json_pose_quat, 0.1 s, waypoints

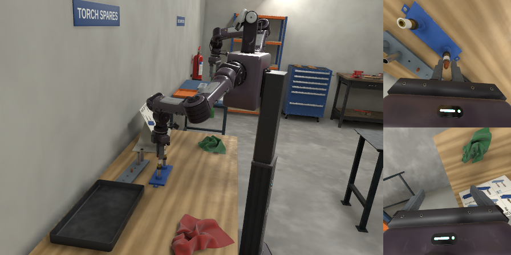R 375 -456 446, 0 0 -100, 0 100 0, 110. L 346 349 139, 0 0 -100, -82 58 0, 19. Base. Camera -324 1616 775, 36 -88 -32, -92 -39 7
{"right": {"position": [0.375, -0.456, 0.446], "rotation": [0.001, 0.000, -1.000, -0.001], "gripper": 0.110}, "left": {"position": [0.346, 0.349, 0.139], "rotation": [0.001, -0.459, 0.888, -0.002], "gripper": 0.019}, "base": [0.000, 0.000, 0.000]}

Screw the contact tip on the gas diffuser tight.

{"right": {"position": [0.376, -0.457, 0.445]}, "left": {"position": [0.347, 0.348, 0.139], "rotation": [0.001, -0.458, 0.889, -0.001], "gripper": 0.000}, "base": [0.000, -0.001, 0.000]}
